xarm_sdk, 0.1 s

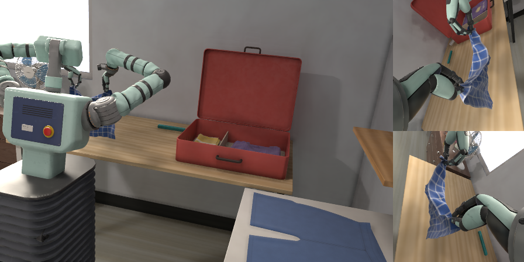R 464 -33 332, -7 -6 -100, 71 70 -9, 0, tips 14 37 102, 18 48 105, 3 48 104. L 464 155 330, -6 6 -100, -70 71 8, 0, tips 11 -39 101, 18 -45 104, 4 -43 103. Base. Camera -1209 -915 748, 93 21 -31, 25 -96 8
right.set_servo_cartesian([464.3, -33.4, 331.8, -174.9, -0.1, 134.8])
right.set_gripper_position(0)
right.move_thumb(13.7, 36.7, 102.3)
right.move_index(18.2, 48.3, 105.1)
right.move_middle(3.2, 47.8, 104.2)
left.set_servo_cartesian([464.2, 155.0, 330.0, 175.2, 0.0, -135.3])
left.set_gripper_position(0)
left.move_thumb(10.8, -39.1, 101.2)
left.move_index(18.3, -45.5, 104.2)
left.move_middle(4.3, -43.2, 102.8)
base.move(0.0, 0.0, 0.0)

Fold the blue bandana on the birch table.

right.set_servo_cartesian([461.3, -37.3, 327.3, -175.1, -1.2, 134.8])
right.move_thumb(15.9, 57.7, 90.9)
right.move_index(16.5, 29.7, 96.2)
right.move_middle(4.1, 40.8, 100.7)
left.set_servo_cartesian([460.3, 159.9, 325.5, 175.3, -1.0, -135.3])
left.set_gripper_position(1)
left.move_thumb(15.5, -58.4, 90.4)
left.move_index(16.6, -30.0, 96.3)
left.move_middle(3.7, -39.5, 100.9)
base.move(0.0, -0.1, 0.0)
